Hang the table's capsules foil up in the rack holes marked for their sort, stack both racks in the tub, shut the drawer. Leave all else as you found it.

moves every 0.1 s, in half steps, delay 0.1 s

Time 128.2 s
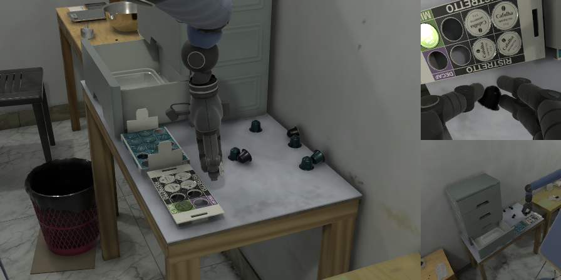C527 R500657523509600499494502600019t500479677i515517677m485522678e478525426

R463498452497508501500t500505498e479498457
R478502474t500503499i500501500m500494499
R491504490499502502500m500495499
R496504498t500502499
R499502502
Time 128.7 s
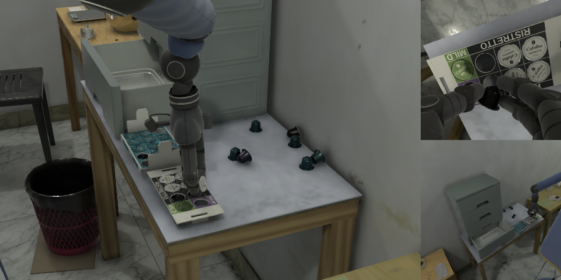C527 R493658513508600498499502600019t500479677i515518677m485522679e475525419

hold
hold
hold
R496500498t500502500m500497499
R496504498t500501500m500500501
R497504501t500498500i500502500m500502500
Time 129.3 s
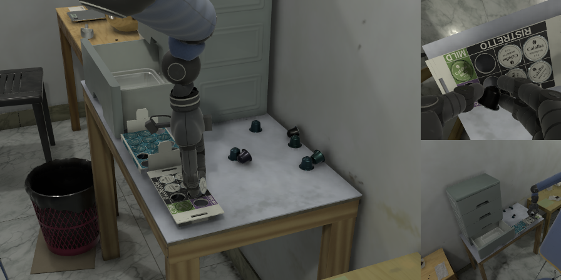C527 R493659513508600497499503600020t500478677i515518677m485522679e475526419

Rt500497500i500503500m500503500
R497494501t500496500i500505500m500504499
R497490501t500492499i500509500m500507499
R497484501t500488500i500514501m500511500
R498480504498496499500m500509500
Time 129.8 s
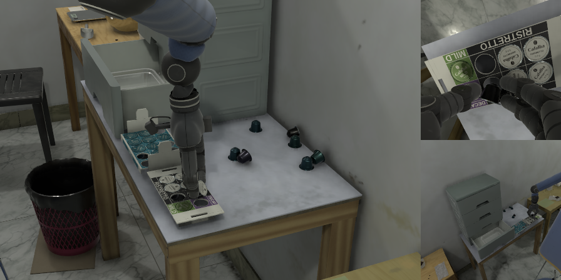C527 R493658513508600498499503600033t500472676i515525677m485528678e475525419

R505482515498480499500
R514490530497458501500
R527496546497434503500t500499500i500502500e522492542
R534498559495416502500e529490560
R536498565495408502500e529494562
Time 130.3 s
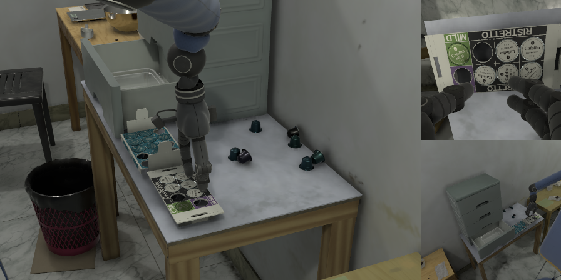C527 R498656521508600498460504592050t500464677i515535678m485536679e480523429

R537498567497408503500e527490561
R538500565497408501500e525490565
R538500565497408501500e523492564
R537498567498408499500e523488570
R537498567498406499500
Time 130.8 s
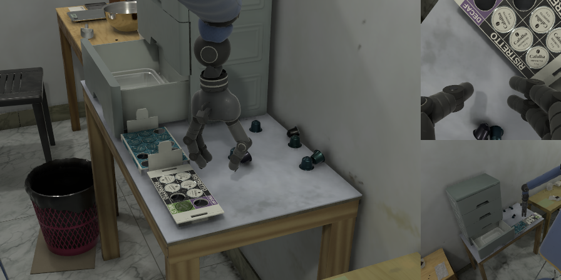C527 R510657539505600501404505527050t500463677i515536678m485536679e487519447

R538498570498406499500
R538500570498408499500
R538498570499412497500e514484575
R526500552501434498500e510488558
R514502530501460498500e506498537
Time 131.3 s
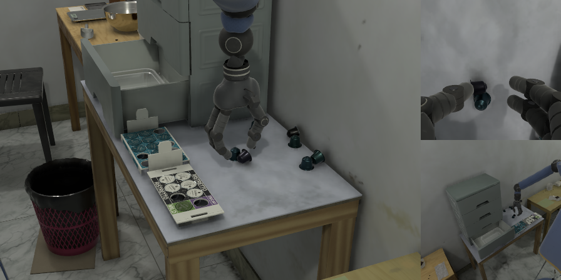C527 R521658558504600503417505444050t500463677i515536678m485536679e491515468

R504506510501482498500e502508516
R500506504e502508512
R496508500e500510504
R497500501e500510500
hold
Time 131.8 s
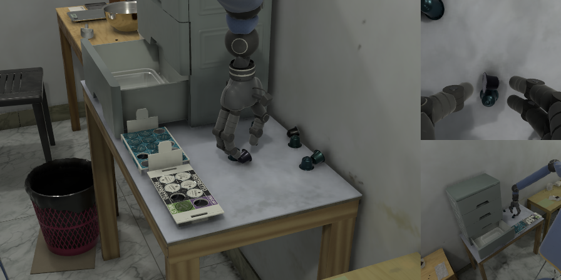C527 R522660561504600504425505435050t500463677i515536678m485536679e492516470

hold
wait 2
R497498501t500502499i500498499m500498499
R497504501t500505499i500496499m500496499
R499508502t500502500i500499500m500499500
R499508502t500503500i500498500m500497500
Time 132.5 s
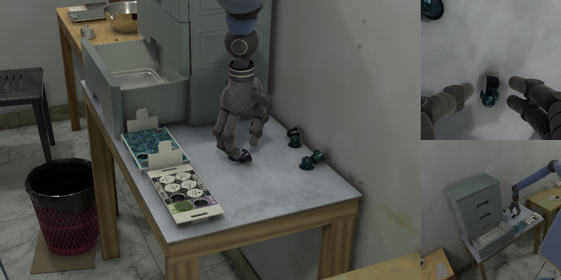C527 R522661561504600504424505435045t500466676i515533678m485533678e492517470

R499506502t500499500i500500501m500500501
R499508502500502500500t500499500
R497508501
R497508501
R497508501m500500499
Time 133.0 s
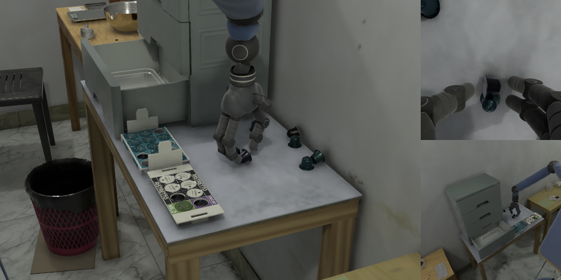C527 R522664561504600504424505435045t500466676i515533679m485533679e492519471

R499508502
R499508502
R497506501
R497504501499502497500
R499504502
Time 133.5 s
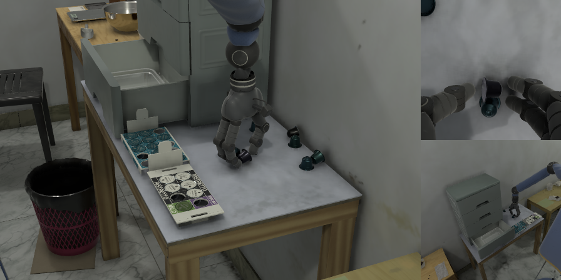C527 R523667561504600504424505435045t500466676i515533679m485533678e492521472

R499504502500500500500
R497504501
R497496501
hold
hold
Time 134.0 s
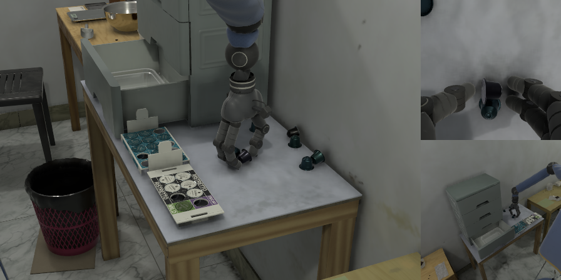C527 R523667561504600503423505436045t500466676i515533678m485533678e492521472

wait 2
Ri500500499
R498498499t500508500i500491499m500492500
R500498500t500511500i500487499m500489500
R500498500t500511500i500488500m500489500
R499498502t500510500i500490500m500489500
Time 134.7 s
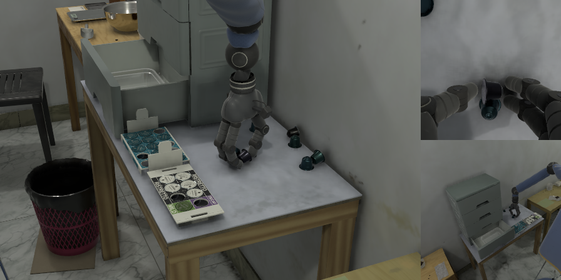C527 R523668561504600504424505436029t500474676i515524678m485526678e492521472

Rt500502500i500499500m500498500
R497498501t500504498i500498499m500498499
Rt500504498
Rt500506498i500495499m500496499
Rt500505499
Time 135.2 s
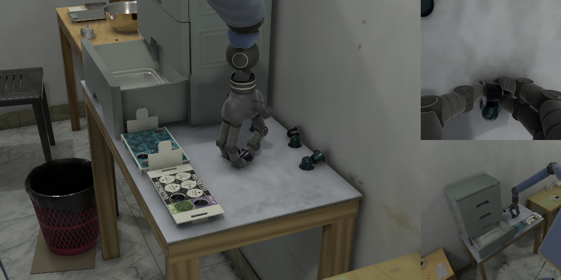C527 R523668561504600504424505436019t500479676i515520678m485521678e492521472

hold
Rt500505499m500496499
R497492501
R498480499
R498476495500490500500t500506498m500496499
R499482487500470500500
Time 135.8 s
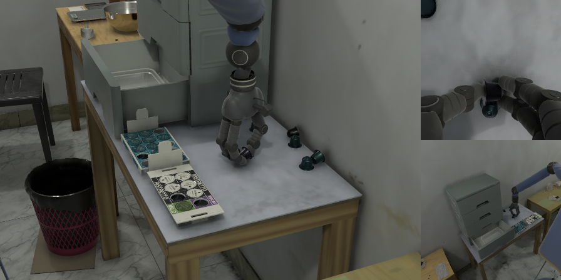C527 R523665561504600504426505433019t500479676i515520678m485521678e492519471

R497492475500446500500
R497498466500422500500
R498498462500410500500e501470492
R496498462500408500500e502464496
R495498465500414500500e500474496
